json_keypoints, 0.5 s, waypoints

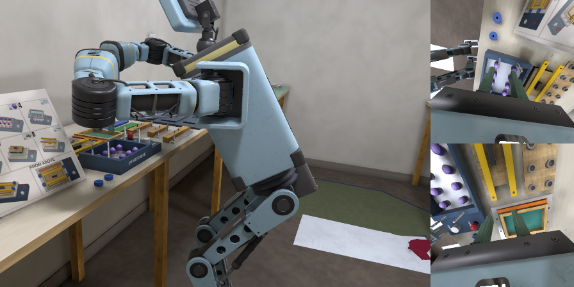R 545 -46 929, 0 0 -100, 97 -23 0, 40. L 419 185 950, 0 0 -100, 98 -18 0, 33. Base. Camera -10 1227 1250, 7 -95 -29, -99 -9 6
{"right": {"points": [545.2, -45.8, 1049.3, 515.8, -39.4, 929.3, 574.6, -53.4, 929.3]}, "left": {"points": [419.4, 185.1, 1069.7, 445.0, 180.0, 949.7, 393.1, 189.6, 949.8]}, "base": [0.0, 0.0, 0.000]}

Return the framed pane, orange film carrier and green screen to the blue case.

{"right": {"points": [637.1, -141.3, 1044.9, 606.2, -134.6, 924.9, 667.9, -149.2, 925.0]}, "left": {"points": [462.3, 20.3, 1062.9, 488.2, 13.0, 943.0, 436.9, 25.1, 942.8]}}
